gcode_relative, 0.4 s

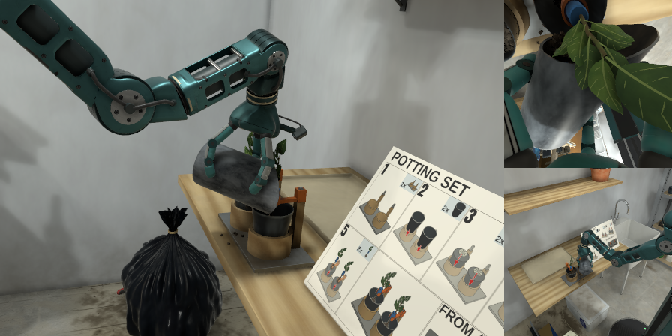R 534 -100 1052, -34 1 -94, -87 -40 30, 102, tips 0 -74 150, 47 27 153, -44 25 153. Base. Camera -69 -717 1367, 68 66 -32, 71 -70 7

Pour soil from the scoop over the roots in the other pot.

G91 G1 X-2.5 Y-4.3 Z0.7 A0.6 B0.0 C3.5 S87.4
